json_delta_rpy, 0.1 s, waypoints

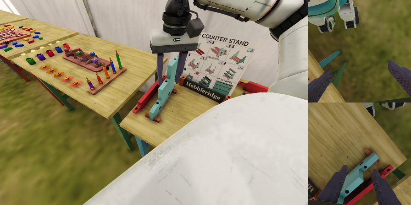R 364 -291 252, 0 1 -100, 46 89 1, 56. L 318 194 389, 0 0 -100, 0 100 0, 128. Base. Head -37 50. Camera 131 -46 522, 51 -39 -77, -61 -80 0

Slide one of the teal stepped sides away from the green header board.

{"right": {"position": {"x": 38.7, "y": -30.5, "z": 0.3}, "rotation": {"roll": -0.5, "pitch": 0.0, "yaw": -17.5}}, "left": {"position": {"x": 0.3, "y": -0.1, "z": -0.5}}, "base": {"forward": -0.1, "left": 0.0, "turn_left": 0.0}, "head": {"pan": 0.5, "tilt": 0.0}}
